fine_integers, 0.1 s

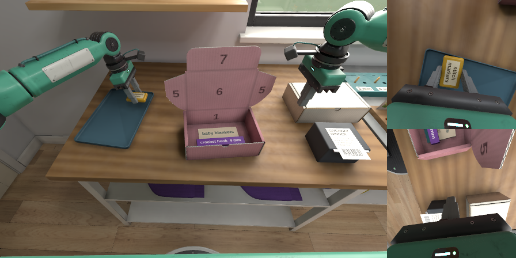R 544 -327 162, 0 0 -100, 100 5 0, 0. L 713 217 53, -3 -25 -97, -100 8 0, 47. Base. Head -1 49. Camera 135 -2 514, 66 -1 -75, -1 -100 0
54448,-32672,16157,21660,22708,21,0,71269,21724,5289,19931,-21626,2500,4713,0,0,0,-116,8494

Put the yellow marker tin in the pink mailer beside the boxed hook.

54375,-32631,16225,21649,22698,20,0,65486,20486,6607,21603,-20028,2802,4329,-4,-3,-2,-113,8493
